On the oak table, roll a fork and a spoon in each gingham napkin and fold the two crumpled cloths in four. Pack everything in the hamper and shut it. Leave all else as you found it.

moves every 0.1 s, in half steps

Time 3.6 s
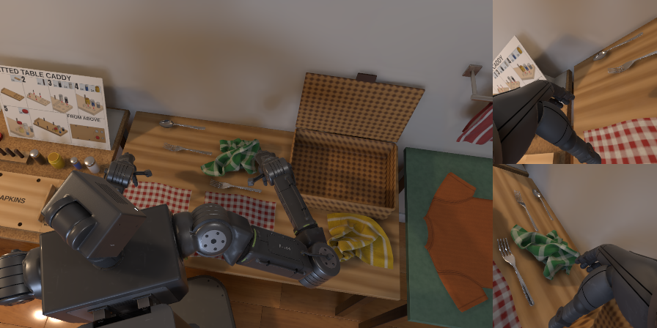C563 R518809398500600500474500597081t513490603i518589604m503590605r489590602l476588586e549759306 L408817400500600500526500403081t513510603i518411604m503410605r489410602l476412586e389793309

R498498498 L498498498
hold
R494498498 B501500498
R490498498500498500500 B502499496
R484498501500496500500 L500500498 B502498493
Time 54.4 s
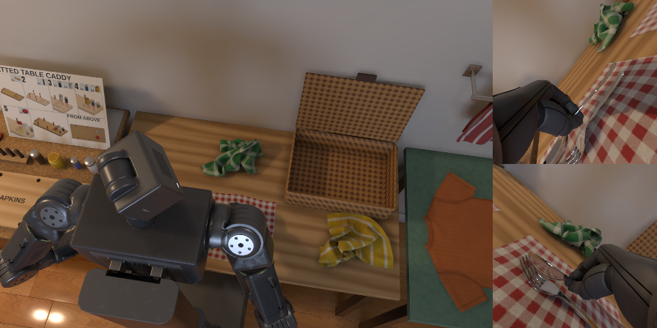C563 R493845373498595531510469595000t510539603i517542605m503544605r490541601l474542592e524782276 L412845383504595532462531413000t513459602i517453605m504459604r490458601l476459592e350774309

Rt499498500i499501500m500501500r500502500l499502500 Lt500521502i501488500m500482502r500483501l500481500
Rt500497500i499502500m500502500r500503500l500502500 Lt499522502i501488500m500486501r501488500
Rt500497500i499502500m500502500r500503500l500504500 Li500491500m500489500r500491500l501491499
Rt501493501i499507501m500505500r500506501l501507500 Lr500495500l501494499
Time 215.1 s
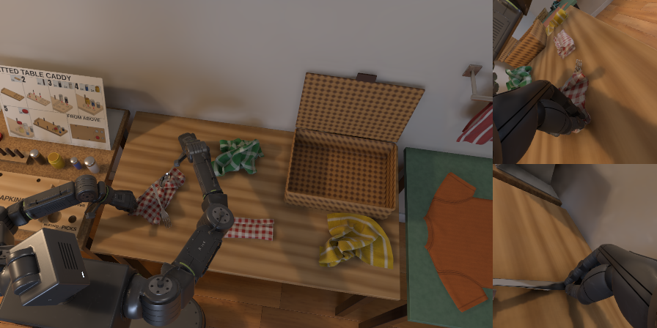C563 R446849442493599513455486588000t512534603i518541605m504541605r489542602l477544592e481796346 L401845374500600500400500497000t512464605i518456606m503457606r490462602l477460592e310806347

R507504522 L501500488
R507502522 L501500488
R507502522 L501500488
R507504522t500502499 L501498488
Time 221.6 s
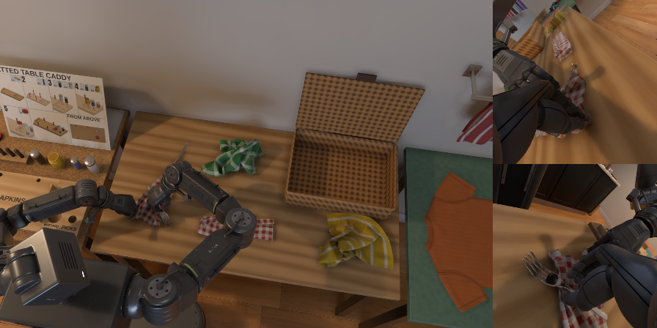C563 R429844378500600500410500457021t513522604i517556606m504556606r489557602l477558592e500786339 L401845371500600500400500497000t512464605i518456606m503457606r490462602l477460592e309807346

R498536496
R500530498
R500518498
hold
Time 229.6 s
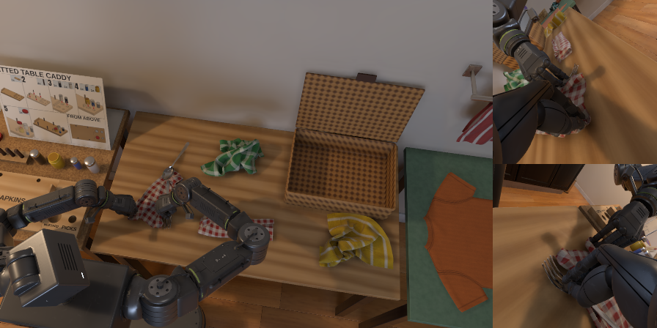C563 R435848372499600500401499488000t511537600i522542606m503540604r490541601l477544592e510788328 L401845371500600500400500497000t512464605i518456606m503457606r490462602l477460592e309807346

hold
Ri498499499
Rr500502501 L496498500
Rt497499500i499499500 L490494504
L480492509
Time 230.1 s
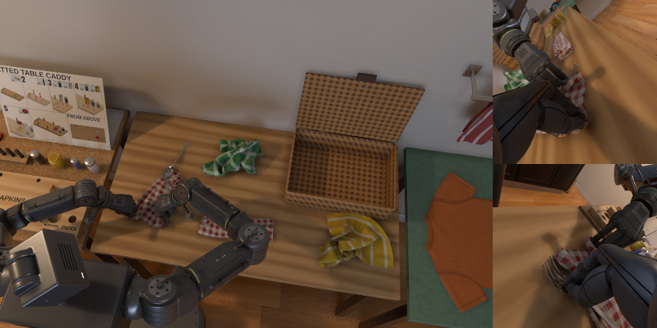C563 R435848372499600500401499488000t511537600i520540605m503539604r490541601l477544592e510788328 L401845371500600500400500497000t512464605i518456606m503457606r490462602l477460592e309807346

L473490513
L467488516
Rt497499500m499502502 L465486518
L467484519
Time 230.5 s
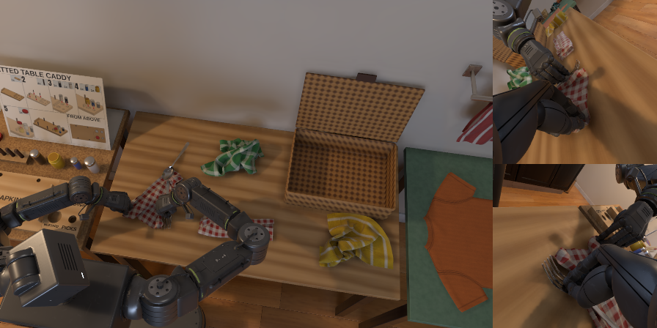C563 R435848372499600500401499488000t511537600i520541605m503539604r490541601l477544592e510788328 L396843373500600500400500497000t512464605i518456606m503457606r490462602l477460592e305804345

L471480521
L475478525500496500500
Ri499498499 L481474527500490500500
L487472529500486500500
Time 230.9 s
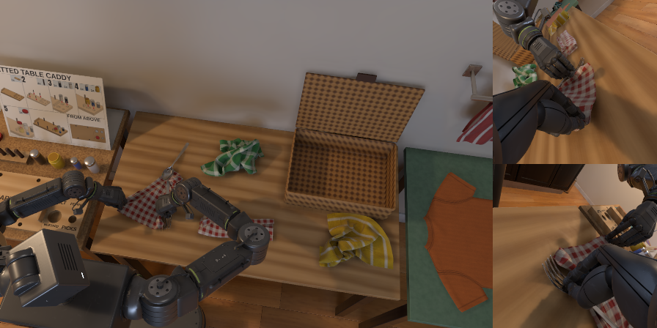C563 R435848372499600500401499488000t511537600i520541605m503539604r490540601l477544592e510788328 L392840377500600500400500495000t512464605i518456606m503457606r490462602l477460592e302801345

L491470528500484500500
L495470528500482500500
L499468528502482500500
L501468528502482500500
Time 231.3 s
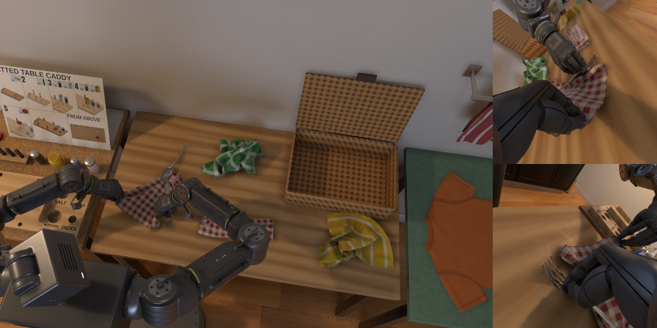C563 R435848372499600500401499488000t511536600i519540605m503539603r490540601l477544592e510788328 L391835382500600500401500486000t512464605i518456606m503457606r490462602l477460592e302799347

L501468528500484500500
Ri499498500 L499468528500484500500
L499466530500484500500
Rt498499500 L499466528500482500500
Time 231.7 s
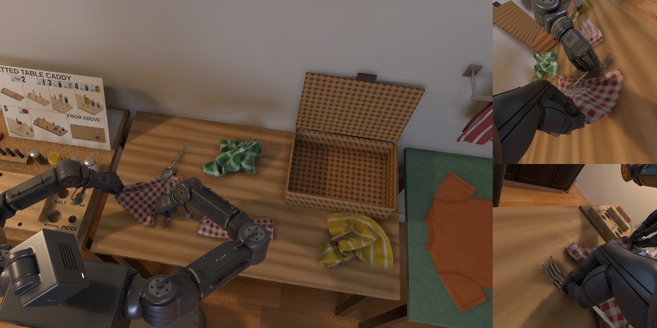C563 R435848372499600500401499488000t511536600i519540605m503539603r490540601l477544592e510788328 L391830386500600500403500477000t512464605i518456606m503457606r490462602l477460592e303798349

L501468528500482500500
L503466526502484500500
Rm499503502 L503466526502484500500
Rt498499500 L505464524502484500500
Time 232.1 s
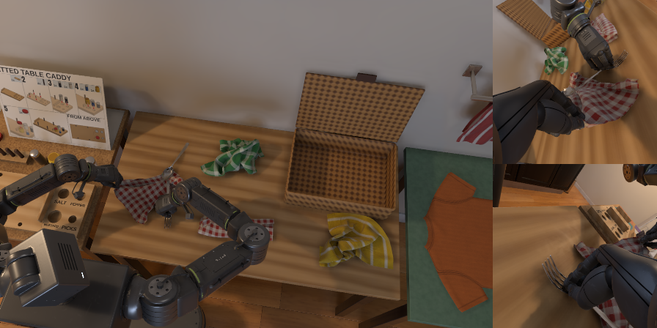C563 R435848372499600500401499488000t511536600i518539605m503539603r490540601l477544592e510788328 L391825391500600500405501468000t511464605i518456606m503457606r490462602l477460592e304797351

L505464524500484500500e511480522
L507464522500486500500e505468524
L509462520500488500500e505466526
L511462518500490500500e507466526
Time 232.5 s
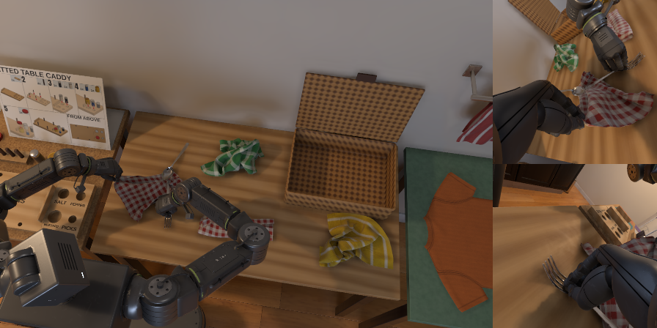C563 R435848372499600500401499488000t510535599i518539605m503539603r490540601l477544592e510788328 L392819395500600500408500461000t512464605i518456606m503457606r490462602l477460592e306793354

L511460516500490500500e507464526
L513460515500490500500e509464526
L513460515500490500500e507464524
Rt498499500 L513462515500490500500e509462524
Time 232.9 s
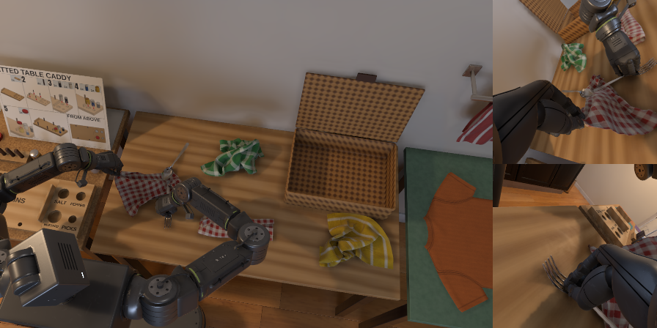C563 R435848372499600500401499488000t510535599i518539605m503539603r490540601l477544592e510788328 L394813397500600500410500456000t512464605i518456606m503457606r490462602l477460592e307787358

L513462513500490500500e509464522
L513460513500488500500e509464522
L513460513500488500500e509460522
L513460515500488500500e513462521
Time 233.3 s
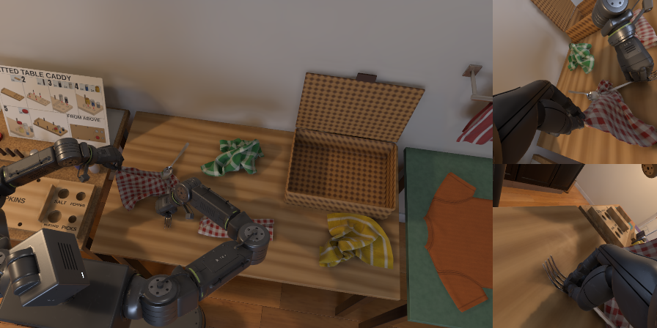C563 R435848372499600500401499488000t510535599i518539604m503539603r490540601l477544592e510788328 L396807400500600500413500450000t512464605i518456606m503457606r490462602l477460592e308781362

L513460515500490500500e511460520
L513460515500490500500e513458519
L513460513502490500500e511458518
L511462514502490500500e513464515
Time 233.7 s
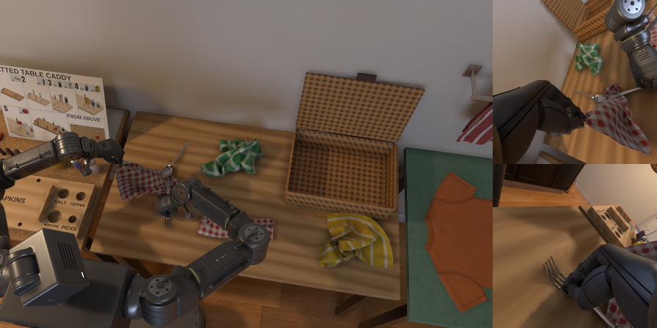C563 R435848372499600500401499488000t510535599i518539604m503539603r490540601l477544592e510788328 L398801402500600500416500445000t512463605i518456606m503457606r490462602l477460592e310775365

L511464514502490500500e511466514
L509468512500492500500e511470512
L508474508500494500500e508472510
L506482506500496500500e508480508
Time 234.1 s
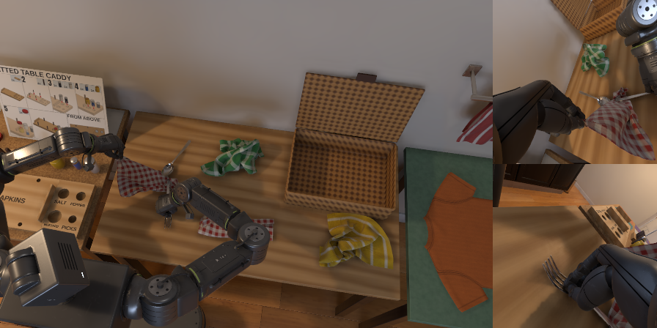C563 R435848372499600500401499488000t510535599i518539604m503539603r490540601l477544592e510787328 L400796404500600500419500442000t512463605i518456606m503457606r490462602l477460592e312770367

Le502484504
hold
hold
hold
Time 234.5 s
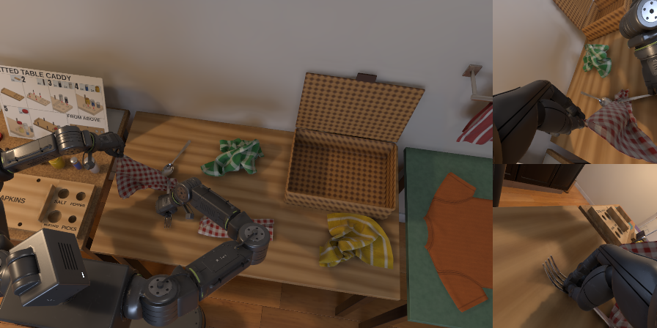C563 R435848372499600500401499488000t510535599i518539604m503539603r490540601l477544592e510788328 L400795405500600500419501441000t512463605i518456606m503457606r490462602l477460592e312768367

hold
Rt499499500
hold
hold
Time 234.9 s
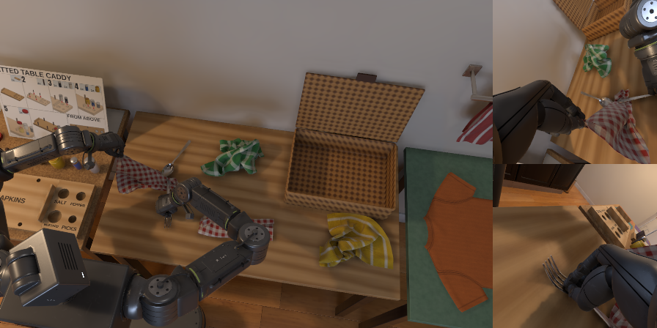C563 R435848372499600500401499488000t510535599i518539604m503539603r490540601l477544592e510788328 L400795405500600501419501441000t512463605i518456606m503457606r490462602l477460592e312768367

hold
hold
hold
hold
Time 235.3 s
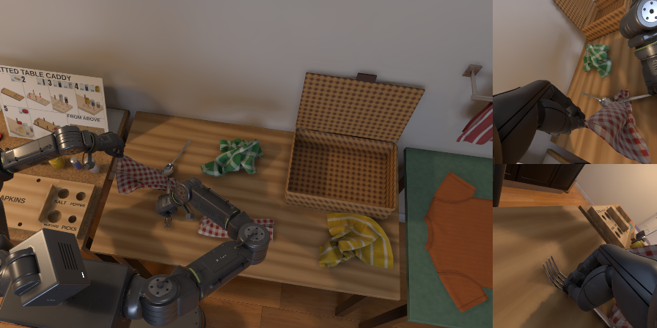C563 R435848372499600500401499488000t510535599i518539604m503539603r490540601l477544592e510788328 L400795405500600501419501441000t512463605i518456606m503457606r490462602l477460592e312768367

hold
hold
hold
hold
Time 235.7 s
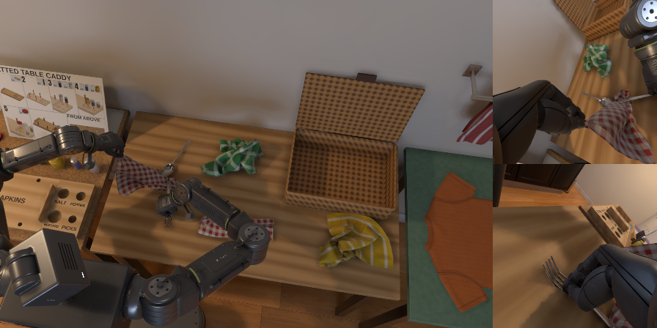C563 R435848372499600500401499488000t510535599i518539604m503539603r490540601l477544592e510788328 L400795405500600501419501441000t512463605i518456606m503457606r490462602l477460592e312768367

hold
hold
hold
hold
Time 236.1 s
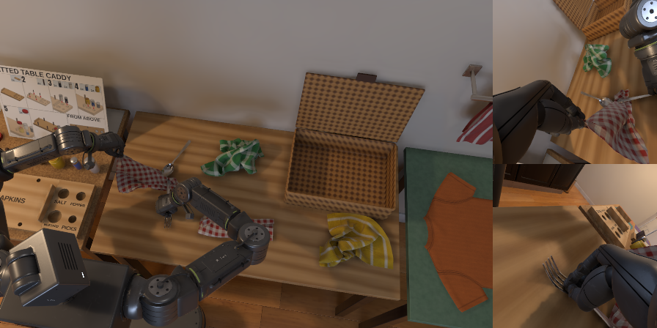C563 R435848372499600500401499488000t510535599i518539604m503539603r490540601l477544592e510788328 L400795405500600501419501441000t512463605i518456606m503457606r490462602l477460592e312768367

hold
L502496498
L506494498
R502506500 L510492498
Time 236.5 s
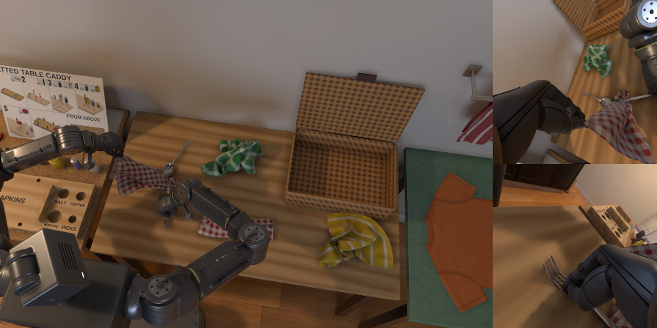C563 R435848372499600500401499488000t510535599i518539604m503539603r490540601l477544592e510788328 L400794405500600501419501441000t512463605i518456606m503457606r490462602l477460592e312768367

L514492497
R502504500t498500500 L516492497
L516492495e512488507
L516492495e512484507
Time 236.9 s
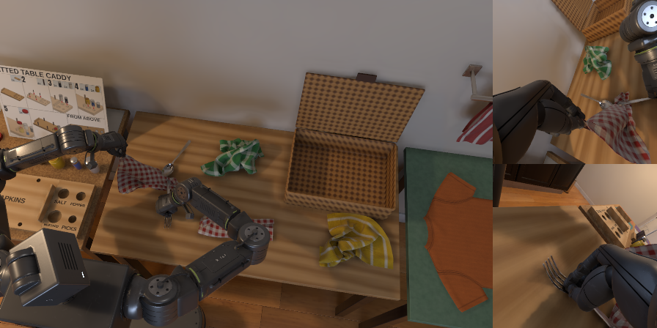C563 R435848372499600500401499488000t510535599i518539604m503539603r490540601l477544592e510788328 L403793404500600500419500441000t512463605i518456606m503457606r490462602l477460592e314767368

R502502498 L514492497e506476506
L512494497e508484506
L508494498
Rt499500500
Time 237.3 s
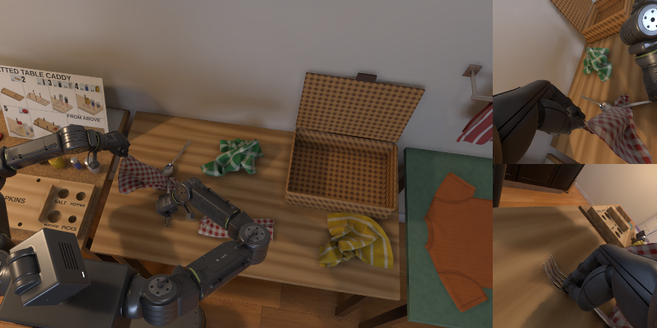C563 R435848372499600500401499488000t510535599i518539604m503540604r490541601l477544592e510787328 L405792404500600501419500441000t512463605i518456606m503457606r490462602l477460592e315764369

L502496498
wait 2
L500498498
hold
Rt499501500m500502501
hold
R500504500 L500496498
Re496494504 L500490498e502492502
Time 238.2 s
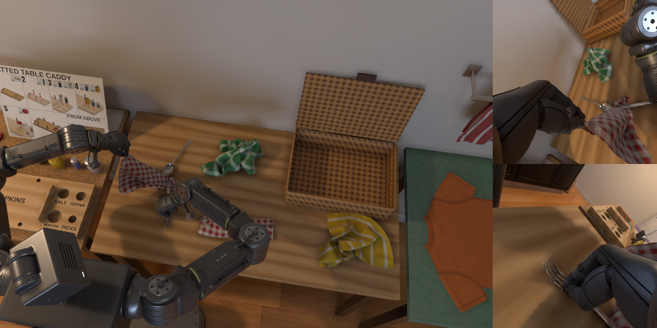C563 R435848372499600500401499488000t510535599i518539604m503540604r490541601l477544592e510787328 L405792404500600501419501441000t512463605i518456606m503457606r490462602l477460592e315764369

Re494490504 L500484498e502486500
Re492486502 L500476498e502478500
Rm500501501e490484502 L500470498e502470500
R500506498e488482501 L500464498e502464500
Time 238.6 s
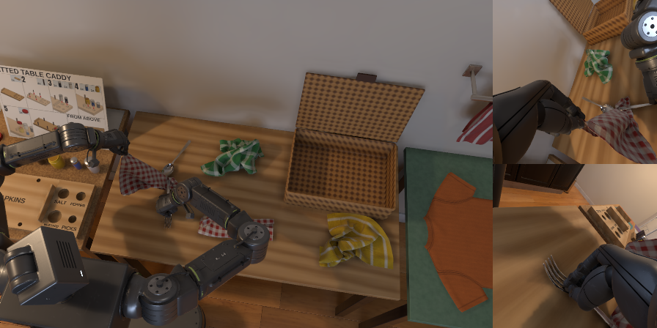C563 R435848372499600500401499488000t510535599i518539604m503540604r490541601l477544592e509785328 L405789404500600501419501441000t512463605i518456606m503457606r490462602l477460592e315761369

Re488478501 L500458498e502458500
Re486476501 L498452498e502454500
Re484474501 L498448498e502448500
Re482472501 L498444500e502446500
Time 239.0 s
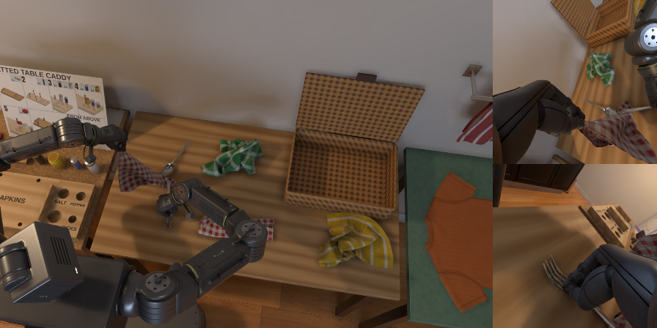C563 R435848372499600500401499488000t510535599i518539604m503540604r490541601l477544592e507781328 L405782404500600501419501441000t512463605i518456606m503457606r490462602l477460592e315754369

Re480472501 L500442498e502442502
Re480472501 L500440498e502442502
Re480474501 L500440498e502442502
R500504498e480474501 L500440498e502446502
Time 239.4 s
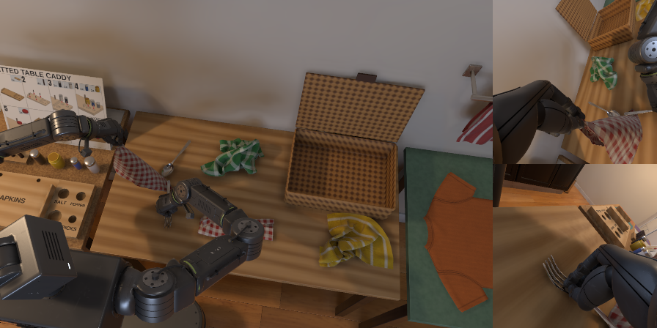C563 R435848372499600500401499488000t510535599i518539604m503540604r490541601l477544592e505776328 L405773404500600501419501441000t512463605i518456606m503457606r490462602l477460592e315744369

Re478476501 L500442500e502448502
Re478476501 L500446500e502448502
Re476476501 L500450498e502450500
Re476476501 L500456498e500454500
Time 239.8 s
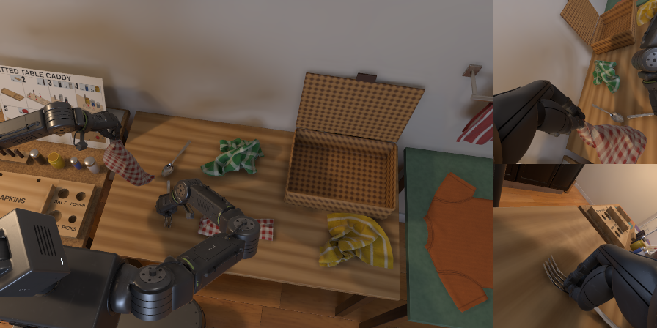C563 R435848372499600500401499488000t510535599i518539604m503540604r490541601l477544592e502772328 L405764404500600501419501441000t512463605i518456606m503457606r490462602l477460592e316736369

Re478480501 L500462498e500460500
Rt499501500e482484501 L500468498e500468500
R500502498e486488501 L500476498e502476500
Re490492500 L500482498
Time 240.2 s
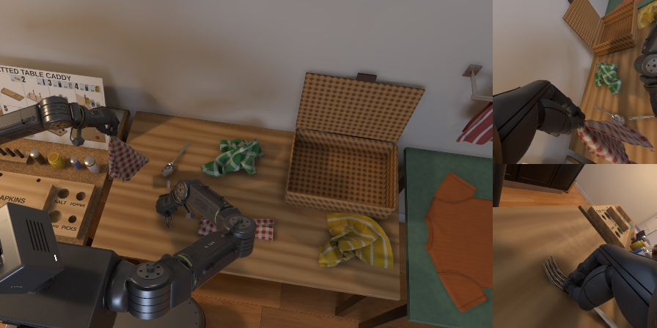C563 R435848372499600500401499488000t510535600i518539604m503540604r490541601l477544592e499769328 L405758404500600501419501441000t512463605i518456606m503457606r490462602l477460592e315730369

hold
hold
hold
hold
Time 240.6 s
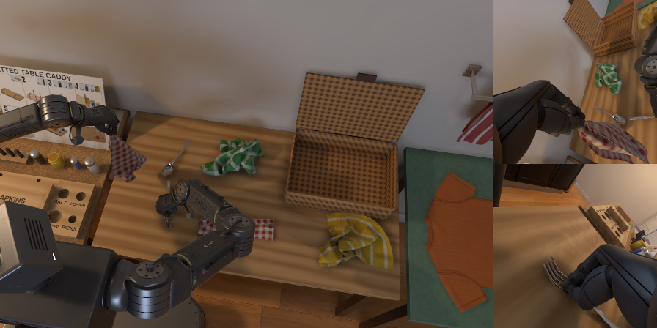C563 R435848372499600500401499488000t510535600i518539604m503540604r490541601l477544592e499768328 L405757404500600501419501441000t512463605i518456606m503457606r490462602l477460592e315729369

hold
hold
hold
hold
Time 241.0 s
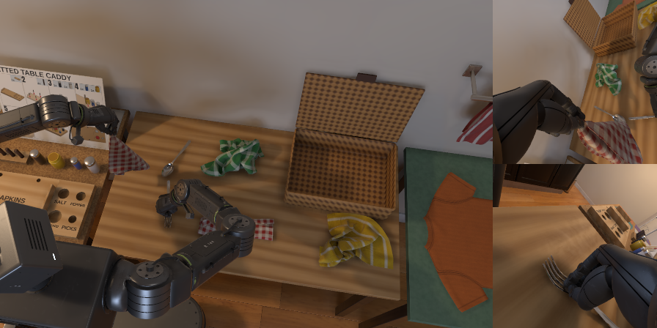C563 R435848372499600500401499488000t510535600i518539604m503540604r490541601l477544592e499768328 L405757404500600501419501441000t512463605i518456606m503457606r490462602l477460592e315729369

Rm500501501
hold
hold
hold
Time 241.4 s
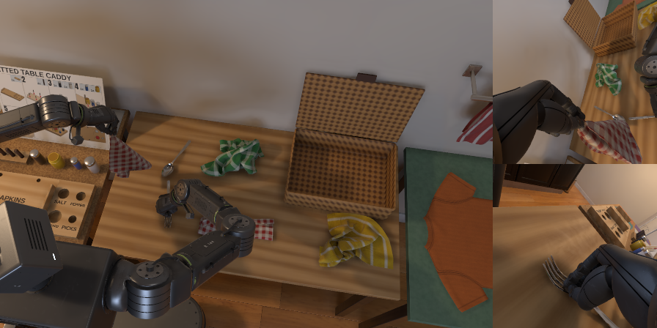C563 R435848372499600500401499488000t510535600i518539604m503540604r490541601l477544592e499768328 L405757404500600501419501441000t512463605i518456606m503457606r490462602l477460592e315729369

hold
hold
hold
hold
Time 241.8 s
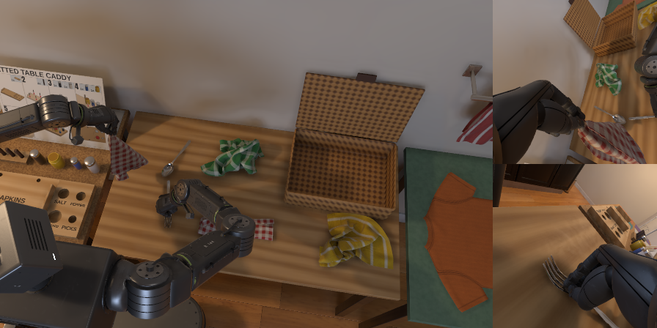C563 R435848372499600500401499488000t510535600i518539604m503540604r490541601l477544592e499768328 L405757404500600501419501441000t512463605i518456606m503457606r490462602l477460592e315729369

hold
hold
Rt499502499
R500498498t499499500i500502501m499503502r499503501l500502500
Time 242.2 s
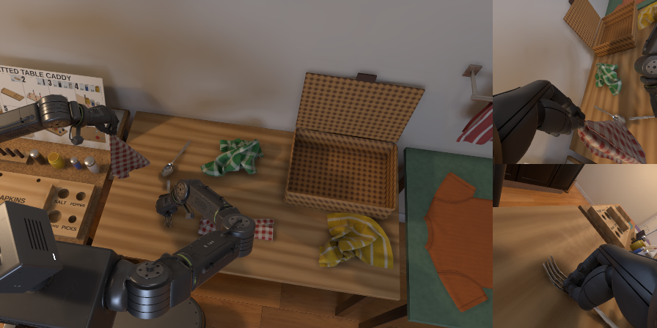C563 R435848372499600500401499488000t510535600i518539604m503540604r490541601l477544592e499768328 L405757404500600501419501441000t512463605i518456606m503457606r490462602l477460592e315729369

R500492500t499491501i500509502m499509502r499506501l500506500
R500486500t498483502i501515502m498517503r499516502l499513500
R498480502t500483502i500516501m500516501r500512500l500511500
R498478508500502500500t501489502i500514501m501512500
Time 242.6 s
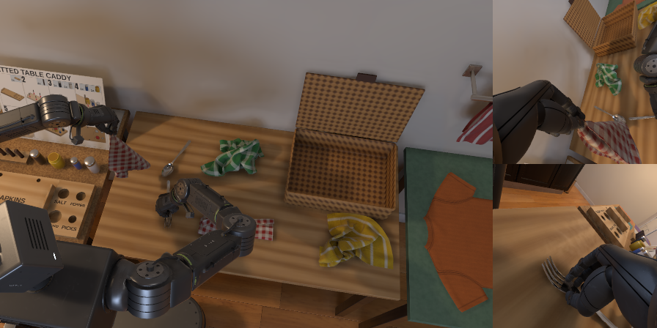C563 R435846373499600500401499488018t508522601i519551606m502554607r489554603l476555592e499767328 L405757404500600500419500441000t512463605i518456606m503457606r490462602l477460592e315729369

R499480512t502496501i499507499r500506499l501506500
R499486518t502500501
R499492522500504500500t502501501
R497496524i500501500
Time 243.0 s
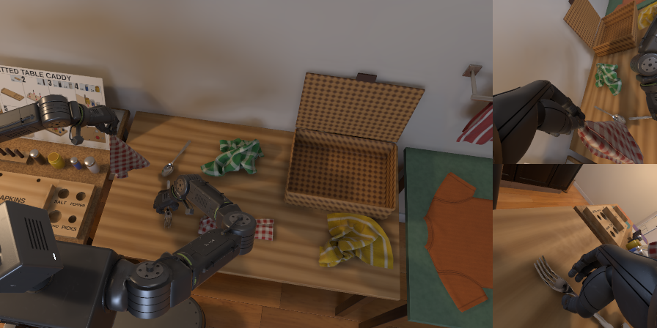C563 R435844375500600500401499489028t511518603i518558605m503560606r489559602l477560592e499767329 L405757404500600501419501441000t512463605i518456606m503457606r490462602l477460592e315729369

R497496524500504500500t501501501m500499499
R497496524502504500500t501501501
R499498522
R499498522502504500500t501501501
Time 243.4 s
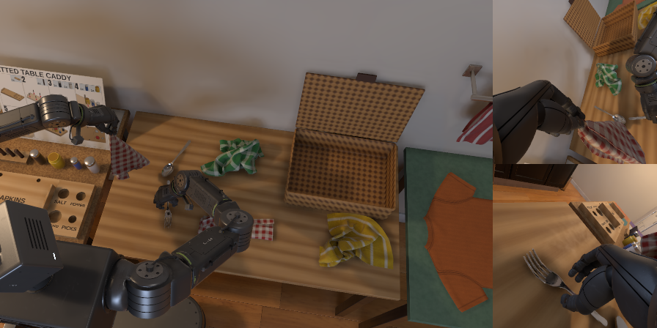C563 R435844379499600500400499491027t512519604i518559606m503559605r489560602l477560592e497767331 L405757404500600501419500441000t512463605i518456606m503457606r490462602l477460592e315729369

R499498520
R499498516
R499498512500502500500
hold
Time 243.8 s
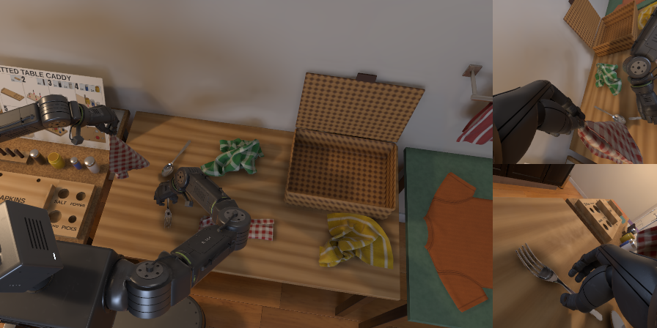C563 R435844383499600500400499493026t512520604i518559606m503559605r489560602l477560592e495767332 L405757404500600501419500441000t512463605i518456606m503457606r490462602l477460592e315729369

hold
R500498500
hold
hold
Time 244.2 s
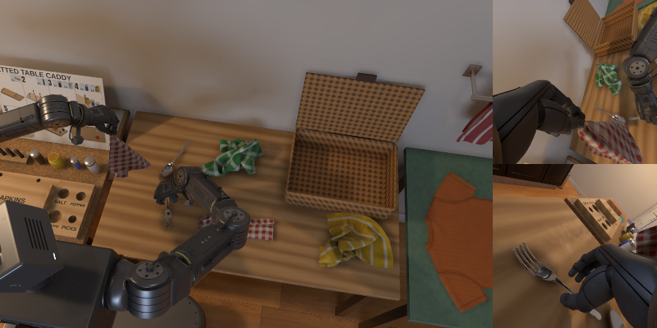C563 R434844383499600500400499493026t512520604i518559606m503559605r489560602l477560592e495767332 L405757404500600501419501441000t512463605i518456606m503457606r490462602l477460592e315729369

hold
R500502498
R500506498
R500512498
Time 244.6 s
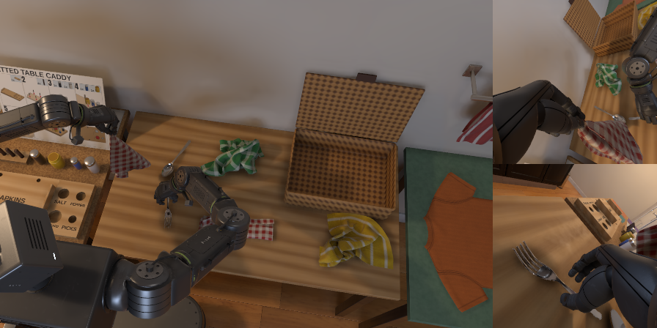C563 R435844383499600500400499493026t512520604i518559606m503559605r489560602l477560592e495767332 L405757404500600501419500441000t512463605i518456606m503457606r490462602l477460592e315729369

R500514498
R500516498
R500518498
R500518498
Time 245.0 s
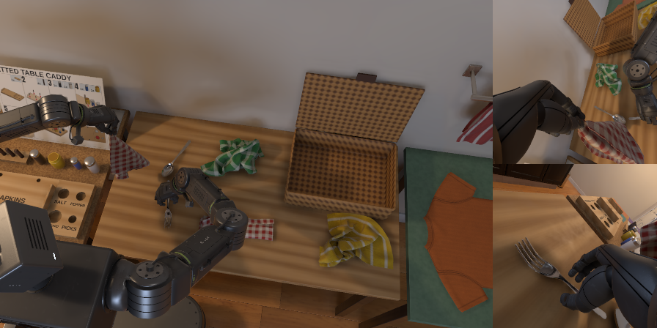C563 R435847383499600500400499493026t512520604i518559606m503559605r489560602l477560592e493769332 L405757404500600501419501441000t512463605i518456606m503457606r490462602l477460592e315729369

R500516498
R500512498
R500510498
hold
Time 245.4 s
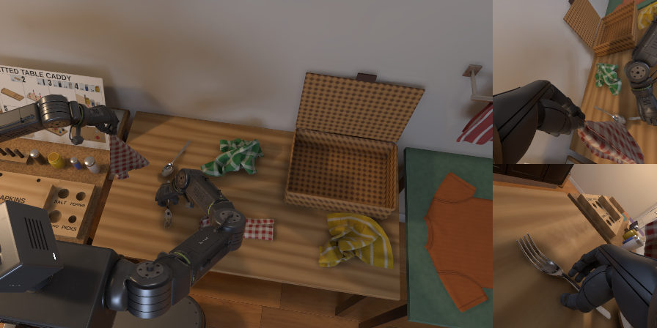C563 R435849383499600500400499493026t512520604i518559606m503559605r489560602l477560592e492770332 L405757404500600501419501441000t512463605i518456606m503457606r490462602l477460592e315729369

hold
hold
hold
hold
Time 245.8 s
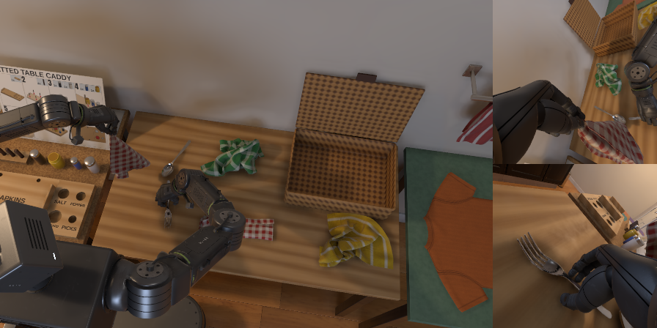C563 R435850383499600500400499493026t512520604i518559606m503559605r489560602l477560592e492770332 L405757404500600501419501441000t512463605i518456606m503457606r490462602l477460592e315729369

hold
hold
hold
Rt500504500i500495500m500496500r500496500l500496500
Rt500505500i500494500r500495500
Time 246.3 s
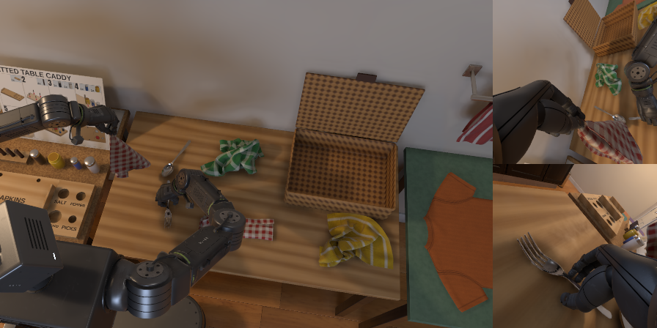C563 R435850383499600500400499493023t512521604i518557606m503557605r489558602l477559592e492770332 L405757404500600501419501441000t512463605i518456606m503457606r490462602l477460592e315729369

Ri500494500m500495500l500496500
Rt500504500i500494500m500495500r500495500l500494500
Rt500504500i500494500m500495500r500495500l500494500
Rt500504500i500493499m500495500r500495500l500494500
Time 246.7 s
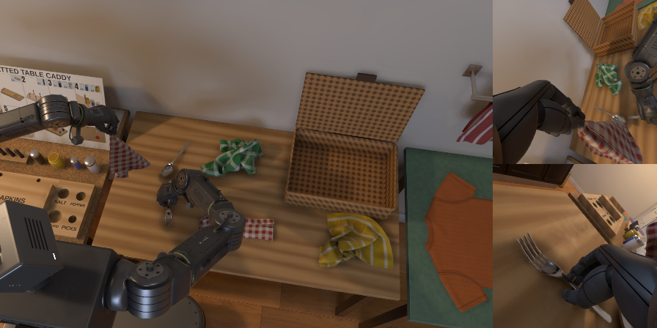C563 R435849383499600500400499493011t512526604i518550606m503551605r489552602l477552592e492770332 L405757404500600501419501441000t512463605i518456606m503457606r490462602l477460592e315729369

Rt500504500i500493499m500495500r500495500l500494499
Rt500504500i500494500m500495500r500495500l500494500
Rt500505500i500495500m500495500r500495500l500494500
Rt500500499i499500500m500495500r500495500
